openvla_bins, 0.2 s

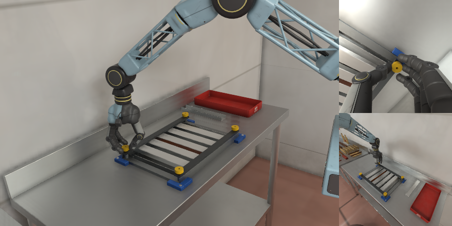R -163 121 1243, 1 91 41, -99 -4 13, 23, tips 0 -21 175, 30 14 176, 0 26 179, -30 13 176. Camera 665, -5 -92 -40

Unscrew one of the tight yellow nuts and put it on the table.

128 127 129 124 63 99 14 128 128 128 128 128 128 128 128 128 128 128 128
